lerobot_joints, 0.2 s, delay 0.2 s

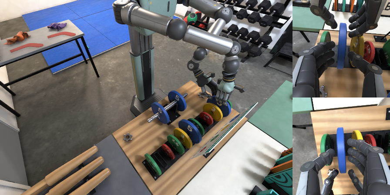R joints 89 -12 -122 32 -61 14 -128, 731 3 169, 26 0 -97, 0 -100 0, 30, tips 0 -25 145, 23 22 147, 0 23 146, -23 23 147. L joints 80 11 -117 91 -39 -66 -116, 654 4 145, 84 0 -54, 0 -100 1, 30, tips 0 25 145, 23 -22 146, 0 -23 146, -23 -23 147. Torso joints 840. Base. Camera 879 -675 866, -52 36 -77, 61 79 -5
{"right_j1.pos": 89.1, "right_j2.pos": -11.8, "right_j3.pos": -121.5, "right_j4.pos": 31.9, "right_j5.pos": -60.9, "right_j6.pos": 13.9, "right_j7.pos": -128.1, "right_grip.pos": 24, "right_thumb_x.pos": 0.0, "right_thumb_y.pos": -24.6, "right_thumb_z.pos": 144.8, "right_index_x.pos": 23.0, "right_index_y.pos": 22.3, "right_index_z.pos": 146.5, "right_middle_x.pos": 0.0, "right_middle_y.pos": 22.8, "right_middle_z.pos": 146.3, "right_ring_x.pos": -23.0, "right_ring_y.pos": 22.7, "right_ring_z.pos": 146.6, "left_j1.pos": 80.3, "left_j2.pos": 11.3, "left_j3.pos": -117.3, "left_j4.pos": 91.3, "left_j5.pos": -38.8, "left_j6.pos": -65.6, "left_j7.pos": -115.8, "left_grip.pos": 24, "left_thumb_x.pos": 0.0, "left_thumb_y.pos": 24.5, "left_thumb_z.pos": 144.8, "left_index_x.pos": 23.0, "left_index_y.pos": -22.4, "left_index_z.pos": 146.2, "left_middle_x.pos": 0.0, "left_middle_y.pos": -23.1, "left_middle_z.pos": 146.1, "left_ring_x.pos": -23.0, "left_ring_y.pos": -22.7, "left_ring_z.pos": 146.6, "t1.pos": 839.9, "forward.pos": 0.0, "left.pos": 0.0, "turn_left.pos": 0.0}

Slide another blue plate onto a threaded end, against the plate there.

{"right_j1.pos": 83.4, "right_j2.pos": -18.6, "right_j3.pos": -135.7, "right_j4.pos": 18.6, "right_j5.pos": -54.3, "right_j6.pos": 25.7, "right_j7.pos": -126.0, "right_grip.pos": 13, "right_thumb_x.pos": 0.0, "right_thumb_y.pos": -16.6, "right_thumb_z.pos": 144.8, "right_index_x.pos": 23.0, "right_index_y.pos": 14.1, "right_index_z.pos": 146.5, "right_middle_x.pos": 0.0, "right_middle_y.pos": 16.2, "right_middle_z.pos": 146.3, "right_ring_x.pos": -23.0, "right_ring_y.pos": 14.4, "right_ring_z.pos": 146.7, "left_j1.pos": 81.1, "left_j2.pos": 9.2, "left_j3.pos": -120.9, "left_j4.pos": 86.3, "left_j5.pos": -33.8, "left_j6.pos": -61.7, "left_j7.pos": -117.4, "left_grip.pos": 13, "left_thumb_x.pos": 0.0, "left_thumb_y.pos": 16.6, "left_thumb_z.pos": 144.8, "left_index_x.pos": 23.0, "left_index_y.pos": -15.8, "left_index_z.pos": 146.2, "left_middle_x.pos": 0.0, "left_middle_y.pos": -16.5, "left_middle_z.pos": 146.1, "left_ring_x.pos": -23.0, "left_ring_y.pos": -14.4, "left_ring_z.pos": 146.6, "t1.pos": 839.9, "forward.pos": 0.0, "left.pos": -0.1, "turn_left.pos": 0.0}
